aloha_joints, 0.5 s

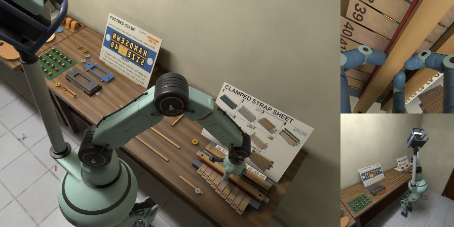R joints 52 36 99 12 39 -60, 307 -414 880, 3 -2 -100, 100 -1 3, 24, tips 0 -25 132, 14 11 130, -13 11 130. Torso joints 268. Base. Camera -245 -525 1954, 48 39 -79, 63 -77 0
[0.907, 0.623, 1.731, 0.205, 0.677, -1.053, 0.17, 0.000, -0.025, 0.132, 0.014, 0.011, 0.130, -0.013, 0.011, 0.130, 0.268, 0.000, 0.000, 0.000]

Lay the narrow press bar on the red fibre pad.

[0.905, 0.620, 1.739, 0.206, 0.673, -1.053, 0.06, 0.000, -0.017, 0.129, 0.011, 0.006, 0.127, -0.011, 0.006, 0.127, 0.268, 0.000, 0.000, 0.000]
